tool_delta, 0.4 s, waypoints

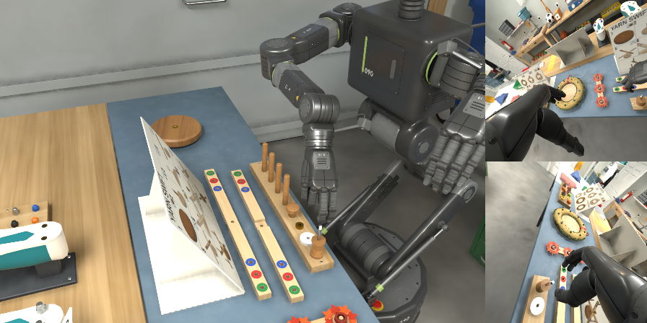R 183 678 781, 0 100 0, -2 0 -100, 46, tips 15 17 124, 24 77 125, 6 77 125, -10 40 66, -21 39 60. L 362 469 651, -1 100 0, 70 0 71, 96, tips 15 12 123, 21 -106 124, 4 -106 125, -13 -107 122, -28 -104 102. Base. Camera 852, 0 58 82, 100 0 0

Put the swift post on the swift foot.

R500500616500500499501t500500500i500500500m500500500r500500500l501499500 L500500500500500500500 B500500500
